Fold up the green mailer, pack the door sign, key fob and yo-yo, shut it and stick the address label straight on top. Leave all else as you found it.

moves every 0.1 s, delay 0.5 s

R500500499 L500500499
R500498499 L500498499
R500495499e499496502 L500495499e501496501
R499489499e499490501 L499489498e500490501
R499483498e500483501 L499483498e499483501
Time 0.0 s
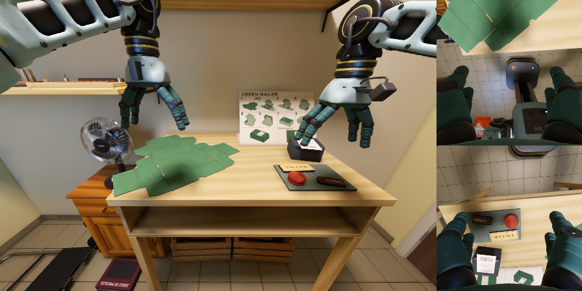C525 R567536336500600500400500508112t519434631i519566631m481566631r481434631e581510267 L462526341500600500600500492112t519566631i519434631m481434631r481566631e432509281 E504525

R499477498e500478501 L499477498e500478501
R500472499e499475502 L500472499e503475502
R500467499e496473503 L500467499e506473502
R500466499e495473504 L500466499e509471501
R500468499e497473503 L500468499e507472500
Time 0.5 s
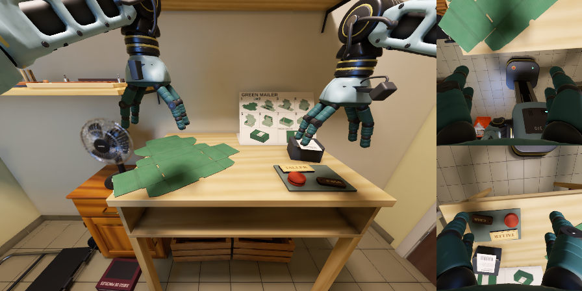C525 R567536336500600500400500508112t519434631i519566631m481566631r481434631e581509267 L462526340500600500600500492112t519566631i519434631m481434631r481566631e432508281 E504525

R500470499e498473502 L500470499e504472501
R500472499e499473502 L500472499e501473501
R500472499e499473502 L499472499e501473501
R499473498e500473501 L499473498e499474502
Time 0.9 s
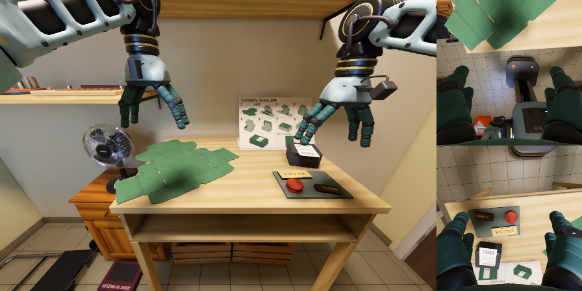C525 R567535336500600500400500508112t519434631i519566631m481566631r481434631e580509267 L462525340500600500600500492112t519566631i519434631m481434631r481566631e433507281 E504525

R499472498e499473501 L499472498e501473501
R499472498e500473501 L500473498e500474502
R500472499e499473502 L500472499e502473501
R500471499e499473502 L500472499e502473501
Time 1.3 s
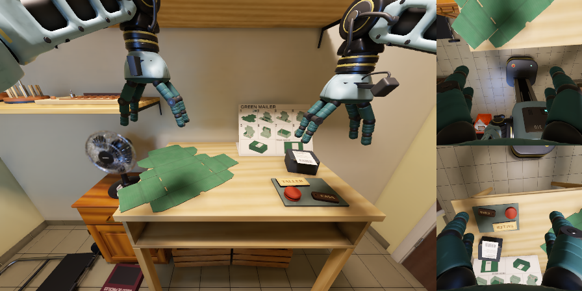C525 R567534336500600500400500508112t519434631i519566631m481566631r481434631e580509268 L462524341500600500600500492112t519566631i519434631m481434631r481566631e434507281 E504525

R500472499e500473502 L500472499e500474502
R500472498e500473501 L500472498e499474502
R500473498e500473501 L499472498e500474502
R499472499e499473501 L499473498e501474502
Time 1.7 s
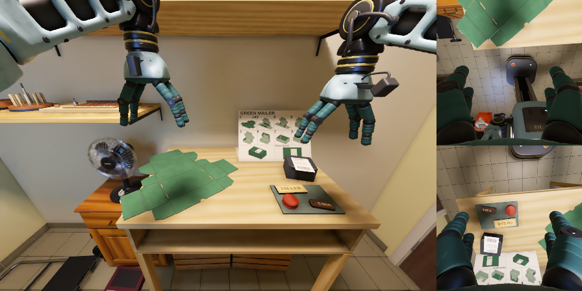C525 R566534336500600500400500508112t519434631i519566631m481566631r481434631e580509267 L462524340500600500600500492112t519566631i519434631m481434631r481566631e434507280 E504525

R499471499e498474502 L499472499e503473501
R500472499e499474502 L500473499e501474502
R500472499e499473502 L500472499e502473502
R500473498e500473501 L500472498e500474502
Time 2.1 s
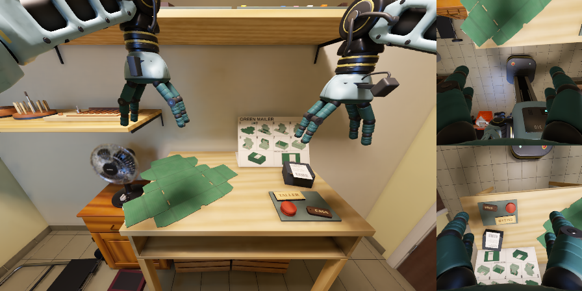C525 R567534336500600500400500508112t519434631i519566631m481566631r481434631e580509267 L462525340500600500600500492112t519566631i519434631m481434631r481566631e433507280 E504525

R499472498e499473501 L499472498e501473501
R499473498e500474501 L499473498e499474502
R500476498e502474501 L499477498e496475502
R500482499e503477500 L500482499e494478502
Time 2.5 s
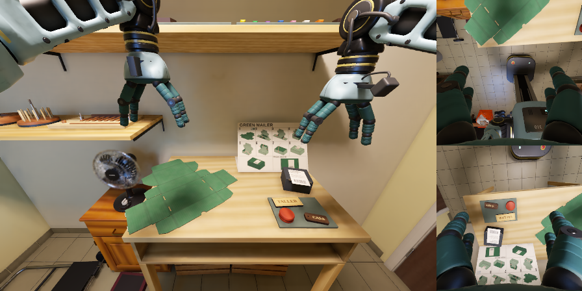C525 R567534336500600500400500508112t519434631i519566631m481566631r481434631e580509267 L462525340500600500600500492112t519566631i519434631m481434631r481566631e434507280 E504525

R500489499e502485500 L500488499e496485501
hold
hold
hold
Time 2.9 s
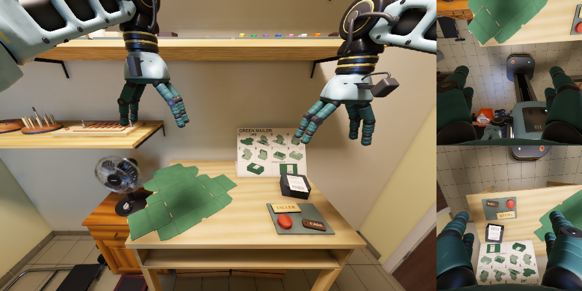C525 R566534336500600500400500508112t519434631i519566631m481566631r481434631e580509267 L462525340500600500600500492112t519566631i519434631m481434631r481566631e433507280 E504525

hold
L501501499500500499500
L504506502500499497500
L509515505499498492500
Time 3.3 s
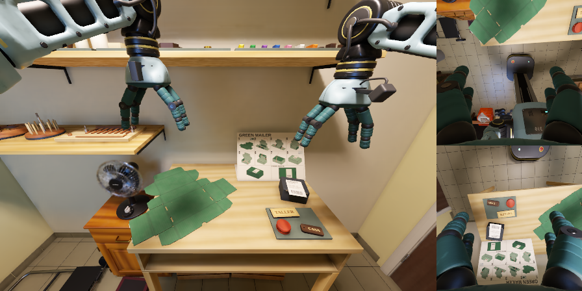C525 R567536336500600500400500508112t519434631i519566631m481566631r481434631e581510267 L462526340500600500600500492112t519566631i519434631m481434631r481566631e431508280 E504525

L515524509498496487500
R499499499 L523533511497494481500
L531539511494491475500e477515510
L539543508491486469500e471518510
L547544503486481463500e465522510
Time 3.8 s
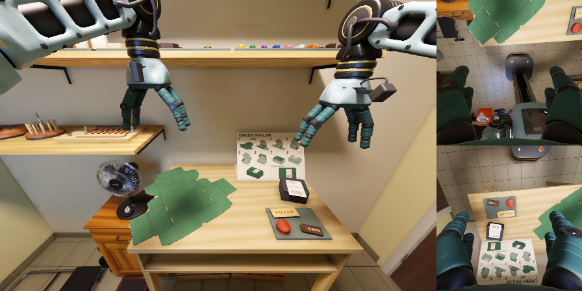C525 R567536336500600500400500508112t519434631i519566631m481566631r481434631e581510267 L463528341503600500600497493112t519566631i519434631m481434631r481566631e431509281 E504525

L552541497480474458500e460526509
L554534492472468455500
L552526489463462453500
L545518488453456452500
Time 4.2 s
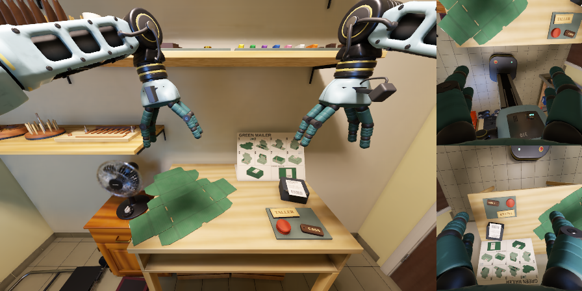C525 R567536336500600500400500508112t519434631i519566631m481566631r481434631e581510267 L473540345528596495596472503112t519566631i519434631m481434631r481566631e423513284 E504525

L535513489443452453500
L520513492433448456500
L505520494425447460500
L494529501427447465500
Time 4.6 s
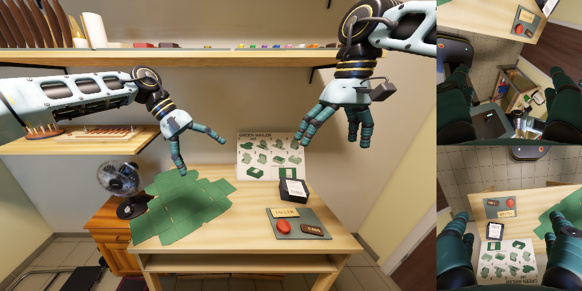C525 R567536336500600500400500508112t519434631i519566631m481566631r481434631e581510267 L492552344571569489567439543112t519566631i519434631m481434631r481566631e410522286 E504525

L491534524449449477500
L489539544473452495500e494532508
L486546553488456513500e506525518
L482558545491462526500e512523522
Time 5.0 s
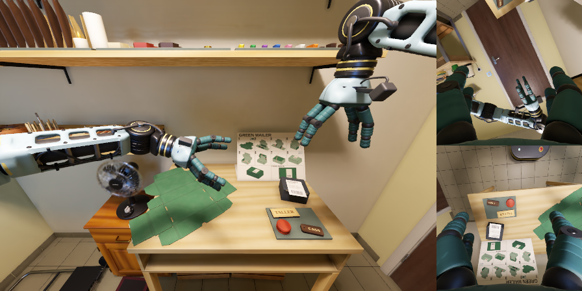C525 R567536336500600500400500508112t519434631i519566631m481566631r481434631e581510267 L502556341597522507499474597112t519566631i519434631m481434631r481566631e394536284 E504525

L475567528486469533500e513523521
L461571510476471531500e508527515
L448571492467471525500e502528507
L439568478462470520500e496528500
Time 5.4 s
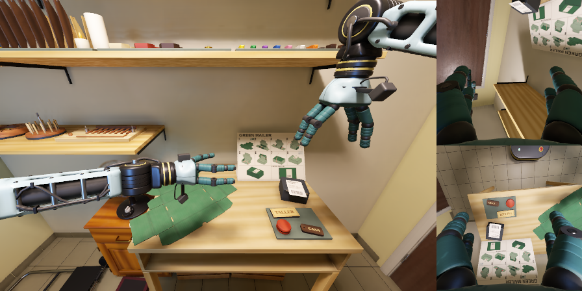C525 R567536336500600500400500508112t519434631i519566631m481566631r481434631e581510267 L499567354584518552445520581112t519566631i519434631m481434631r481566631e389548284 E504525

L438561466461472518500e493526496
L442552459463477517500e494523495
L448542455466481516500e495520494
L456532456470485515500e496518495
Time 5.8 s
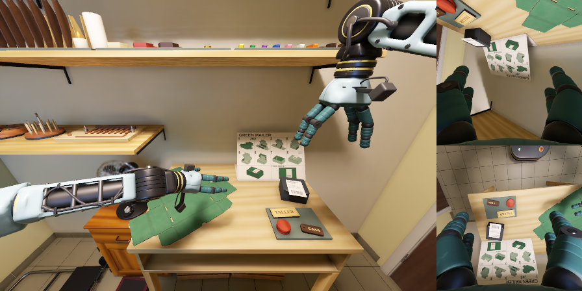C525 R566536336500600500400500508112t519434631i519566631m481566631r481434631e581510267 L487591361550555567416512553112t519566631i519434631m481434631r481566631e391556289 E504525

L463523459474489513500e497513496
L471515466479492511500e499510498
L479510474485495508500e499508498
L487505484491497505500
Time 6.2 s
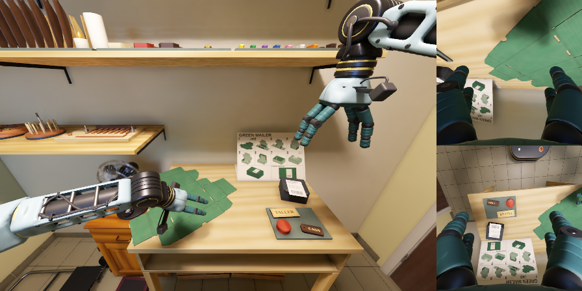C525 R567536336500600500400500508112t519434631i519566631m481566631r481434631e581510267 L466610349520586547403511521112t519566631i519434631m481434631r481566631e388564286 E504525

hold
hold
hold
hold
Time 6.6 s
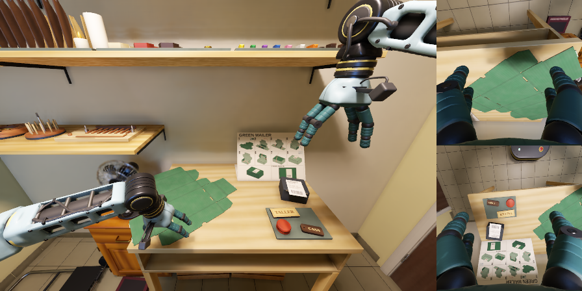C525 R567536336500600500400500508112t519434631i519566631m481566631r481434631e581510267 L455617336504597525400502509112t519566631i519434631m481434631r481566631e387568284 E504525

hold
hold
L501499499
L501498498
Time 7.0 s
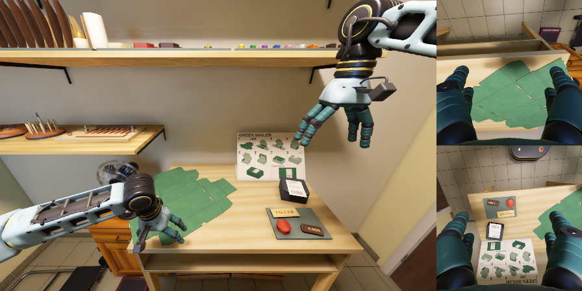C525 R567536336500600500400500508112t519434631i519566631m481566631r481434631e581510267 L453618335502598521400500508112t519566631i519434631m481434631r481566631e387569284 E504525

hold
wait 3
R500500499500499500500
R498504502501496501500
R493511507502491503500
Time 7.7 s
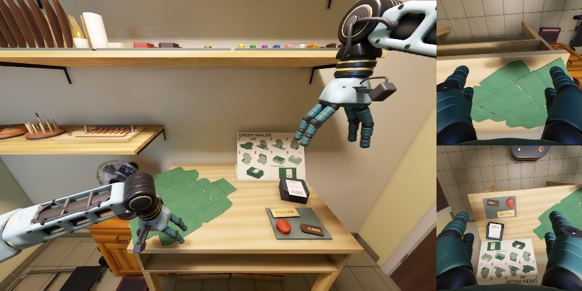C525 R567536336500600500400500508112t519434631i519566631m481566631r481434631e581510267 L454618334502598521400500508112t519566631i519434631m481434631r481566631e387569284 E504525

R487520513503484506500
R480528520505476509500e505509510
R472536525508469512500e507512512
R464543528511463515500e509516514
R455549529515457518500e512520516
R447552529519453520500e514524517
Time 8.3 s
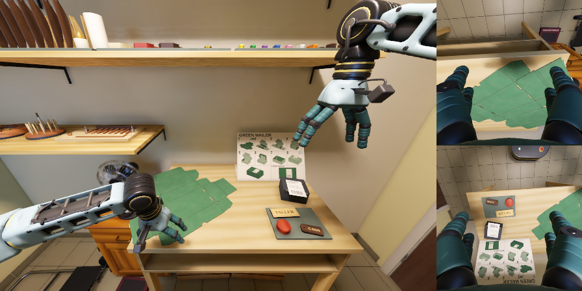C525 R565538338498600501400498502112t519434631i519566631m481566631r481434631e582511268 L454618334502598521400500508112t519566631i519434631m481434631r481566631e387569284 E504525

R441554527524451523500e516527518
R435552524530451525500e518531518
R432549520536453526500e519534517
R432543516542458526500e521538515
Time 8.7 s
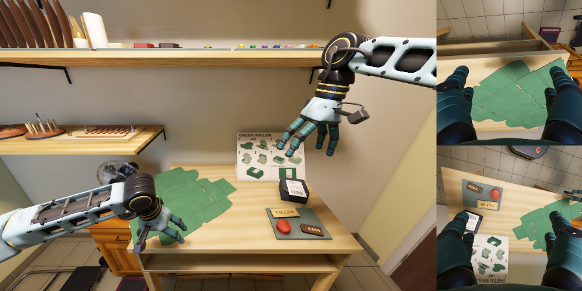C525 R555550347484598506407487466112t519434631i519566631m481566631r481434631e585516272 L454618334502598521400500508112t519566631i519434631m481434631r481566631e387569284 E504525

R435536512548464525500e522540513
R441528509552471523500e522543511
R451522507555480520500e522545508
R463517507555493516500e522547505
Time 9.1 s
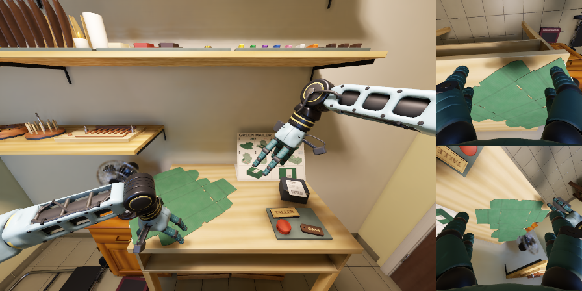C525 R535568356454588514444483419112t519434631i519566631m481566631r481434631e590525278 L454618334502598521400500508112t519566631i519434631m481434631r481566631e387569284 E504525

R478514510548508513500e521547502
R496514513537523510500e519546500
R514519512526532506500e516542498
R532531508515538499500e514542496
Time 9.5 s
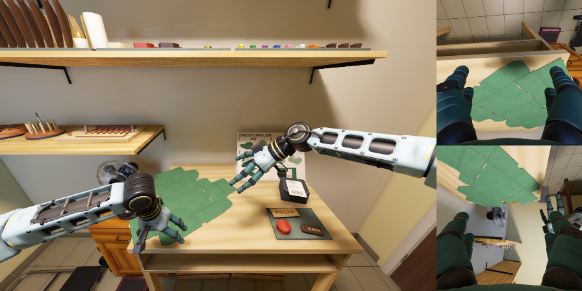C525 R513579361425560528482522404112t519434631i519566631m481566631r481434631e596538282 L454618334502598521400500508112t519566631i519434631m481434631r481566631e387569284 E504525

R544541500506540492500e513540494
R551543495492543494500e511536494
R552539492475547508500e504527498
R547534488462549524500e499520501
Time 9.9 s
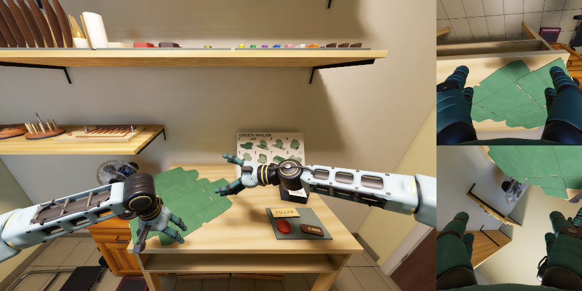C525 R505583366423526557469563429112t519434631i519566631m481566631r481434631e602552282 L454618334502598521400500508112t519566631i519434631m481434631r481566631e387569284 E504525

R539532481457550532500e496512504
R532531471458547531500e497511503
R525530463460542525500e497510503
R520527457463536519500e496510503
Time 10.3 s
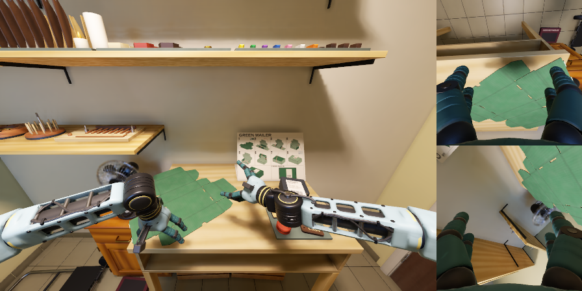C525 R520595368457527586445568452112t519434631i519566631m481566631r481434631e606563280 L454618334502598521400500508112t519566631i519434631m481434631r481566631e387569284 E504525

R515522457467530514500e496508503
R511516459472523510500e498508501
R507511466478518507500
R505507474484512504500
